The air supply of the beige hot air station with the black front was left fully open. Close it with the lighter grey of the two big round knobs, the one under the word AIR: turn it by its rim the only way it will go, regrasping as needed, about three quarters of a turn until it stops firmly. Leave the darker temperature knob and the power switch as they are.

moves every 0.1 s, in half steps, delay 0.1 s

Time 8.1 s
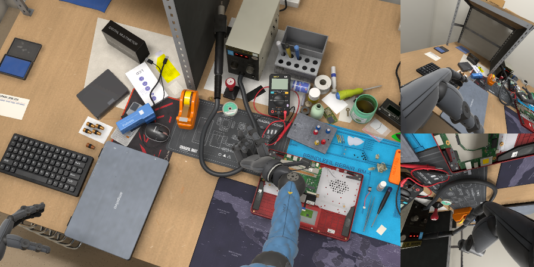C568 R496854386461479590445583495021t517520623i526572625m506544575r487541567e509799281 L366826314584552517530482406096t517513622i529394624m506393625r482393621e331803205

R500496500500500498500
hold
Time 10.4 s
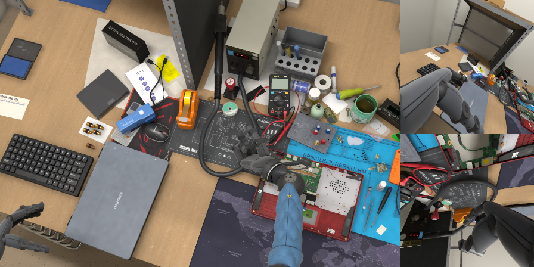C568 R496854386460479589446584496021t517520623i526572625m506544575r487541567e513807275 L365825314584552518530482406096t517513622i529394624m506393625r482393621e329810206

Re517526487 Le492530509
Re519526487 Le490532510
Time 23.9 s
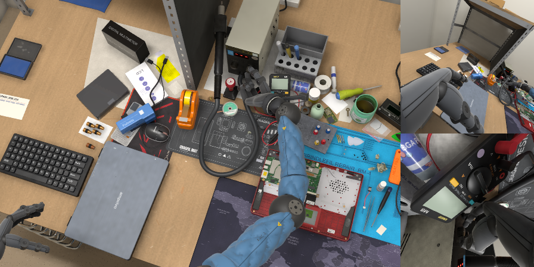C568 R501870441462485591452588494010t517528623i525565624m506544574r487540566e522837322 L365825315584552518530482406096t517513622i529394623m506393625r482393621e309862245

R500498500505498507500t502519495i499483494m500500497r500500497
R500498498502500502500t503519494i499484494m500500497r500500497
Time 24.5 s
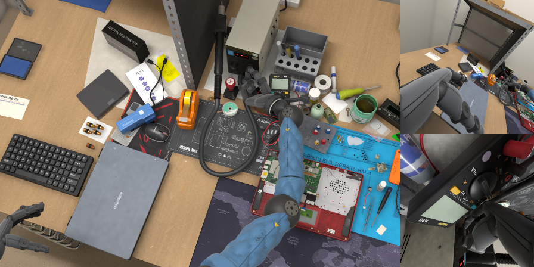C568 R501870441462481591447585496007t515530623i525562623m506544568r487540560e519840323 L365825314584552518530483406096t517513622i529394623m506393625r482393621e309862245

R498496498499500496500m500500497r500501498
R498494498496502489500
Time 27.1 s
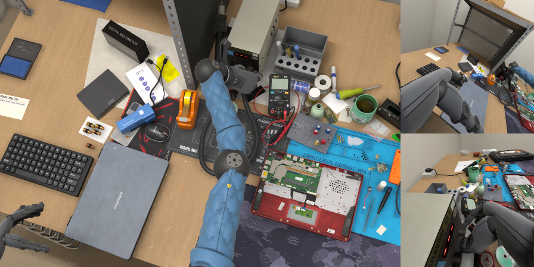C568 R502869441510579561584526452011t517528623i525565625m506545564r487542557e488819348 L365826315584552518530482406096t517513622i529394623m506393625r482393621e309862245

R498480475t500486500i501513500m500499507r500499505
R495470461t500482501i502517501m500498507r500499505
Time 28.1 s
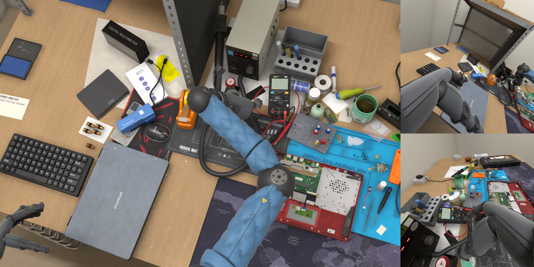C568 R497859415510579561584526452042t517506624i527586625m506543575r487540567e515816336 L365825315584552518530482406096t517513622i529394623m506393625r482393621e309862245

R495496493
hold
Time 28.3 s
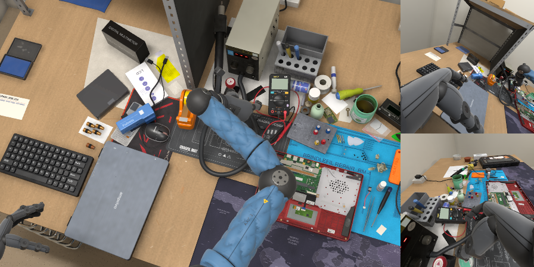C568 R497859414510579561584527452042t517506624i527586625m506543575r487540567e516816336 L365825315584552518530482406096t517513622i529394623m506393625r482393621e309862245

hold
hold
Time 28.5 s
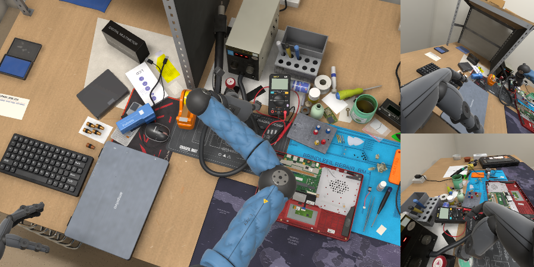C568 R497859413510579561584527452042t517506624i527586625m506543575r487540567e516816336 L365825315584552518530482406096t517513622i529394623m506393625r482393621e309862245

hold
hold
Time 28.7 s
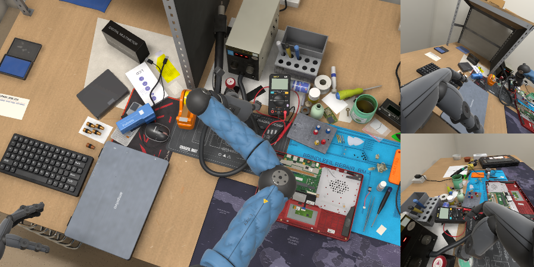C568 R497859413510579561584527452042t517506624i527586625m506543575r487540567e516816336 L365825315584552518530482406096t517513622i529394623m506393625r482393621e309862245

hold
hold
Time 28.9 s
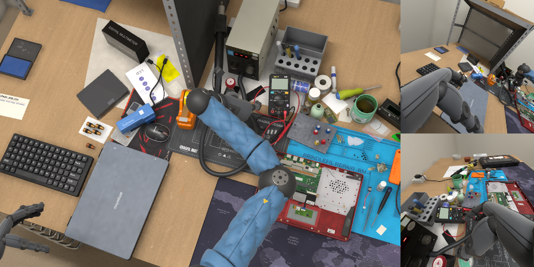C568 R497859413510579561584527452042t517506624i527586625m506543575r487540567e516816336 L365825315584552518530483406096t517513622i529394623m506393625r482393621e309862245

hold
hold
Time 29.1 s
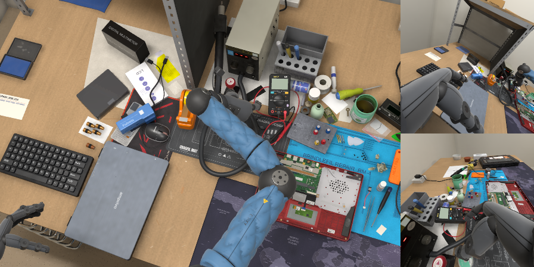C568 R497859414510579561584527452042t517506624i527586625m506543575r487540567e516816336 L365825315584552518530482406096t517513622i529394623m506393625r482393621e309862245

hold
hold
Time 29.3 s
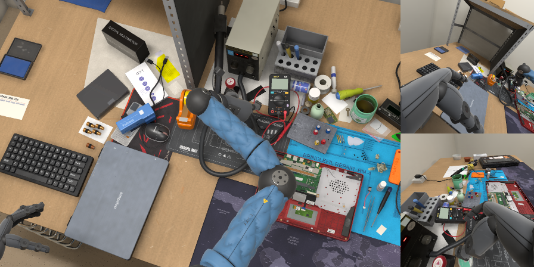C568 R497859414510579561584527452042t517506624i527586625m506543575r487540567e516816336 L365825315584552518530482406096t517513622i529394623m506393625r482393621e309862245

hold
hold
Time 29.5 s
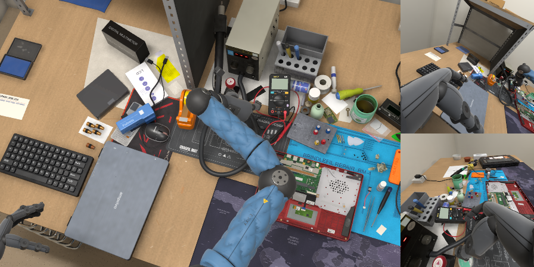C568 R497859414510579561584527452042t517506624i527586625m506543575r487540567e516816336 L365825315584552518530482406096t517513622i529394623m506393625r482393621e309862245

hold
hold
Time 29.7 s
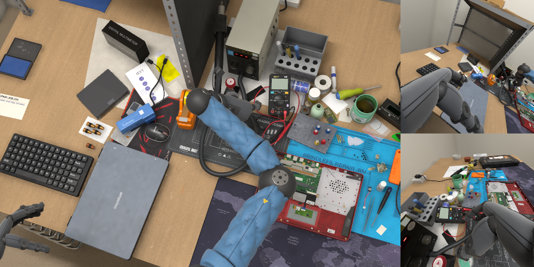C568 R497859414510579561584527452042t517506624i527586625m506543575r487540567e516816336 L365825315584552518530482406096t517513622i529394623m506393625r482393621e309862245

done
